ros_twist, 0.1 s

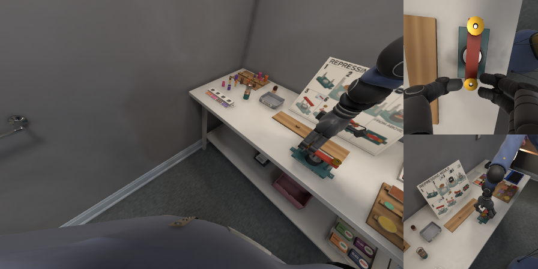R 565 -332 76, 1 0 -100, -81 59 -1, 30, tips 0 -27 159, 15 26 160, -15 25 160. Base. Camera 128 15 545, 61 17 -77, 27 -96 -1

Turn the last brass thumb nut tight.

twist: {linear: {x: 0.002, y: -0.003, z: -0.003}, angular: {x: -0.05, y: -0.01, z: 1.76}}
gripper: {position: 0.030}
thumb: {thumb_x: 0.000, thumb_y: 0.000, thumb_z: 0.000}
index: {index_x: 0.000, index_y: 0.000, index_z: 0.000}
middle: {middle_x: 0.000, middle_y: 0.000, middle_z: 0.000}
cmd_vel: {linear: {x: 0.000, y: 0.000}, angular: {z: 0.00}}
